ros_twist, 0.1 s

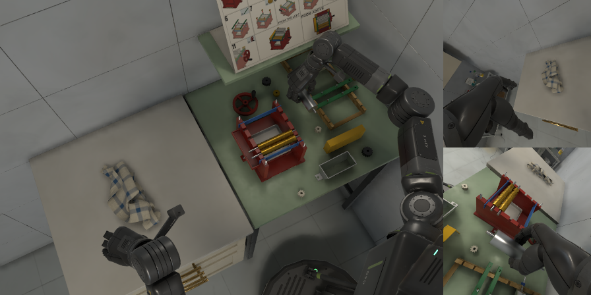R 424 -563 158, -16 -18 -97, 59 77 -24, 29, tips 15 25 124, 24 69 125, 7 69 126, -10 43 56, -22 41 51. L 596 152 387, 0 0 -100, -100 0 0, 96, tips 15 12 123, 21 -106 124, 4 -106 125, -13 -107 122, -28 -104 102. Base. Camera 310 200 1329, 22 -36 -91, -89 -45 -3

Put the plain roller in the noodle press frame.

right_twist: {linear: {x: 0.040, y: 0.090, z: 0.023}, angular: {x: -0.15, y: 0.06, z: 0.88}}
right_gripper: {position: 0.014}
right_thumb: {thumb_x: 0.000, thumb_y: 0.000, thumb_z: 0.000}
right_index: {index_x: 0.000, index_y: 0.000, index_z: 0.000}
right_middle: {middle_x: 0.000, middle_y: 0.000, middle_z: 0.000}
right_ring: {ring_x: 0.000, ring_y: 0.000, ring_z: 0.000}
right_little: {little_x: 0.000, little_y: 0.000, little_z: 0.000}
left_twist: {linear: {x: 0.000, y: 0.000, z: 0.000}, angular: {x: 0.00, y: 0.00, z: 0.00}}
left_gripper: {position: 0.096}
left_thumb: {thumb_x: 0.000, thumb_y: 0.000, thumb_z: 0.000}
left_index: {index_x: 0.000, index_y: 0.000, index_z: 0.000}
left_middle: {middle_x: 0.000, middle_y: 0.000, middle_z: 0.000}
left_ring: {ring_x: 0.000, ring_y: 0.000, ring_z: 0.000}
left_little: {little_x: 0.000, little_y: 0.000, little_z: 0.000}
cmd_vel: {linear: {x: 0.000, y: 0.000}, angular: {z: 0.00}}
